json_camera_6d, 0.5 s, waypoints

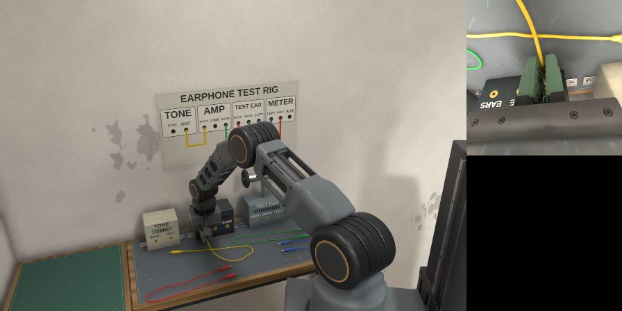R -92 267 1209, 0 89 45, -95 14 -28, 8. Base. Camera 1526, -3 -92 -38
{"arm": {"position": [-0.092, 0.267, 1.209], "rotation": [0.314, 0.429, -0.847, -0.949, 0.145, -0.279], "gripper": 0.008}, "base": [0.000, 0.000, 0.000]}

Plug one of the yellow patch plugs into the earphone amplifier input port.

{"arm": {"position": [-0.096, 0.262, 1.221], "rotation": [0.314, 0.438, -0.842, -0.949, 0.143, -0.280], "gripper": 0.000}, "base": [0.000, 0.000, 0.000]}
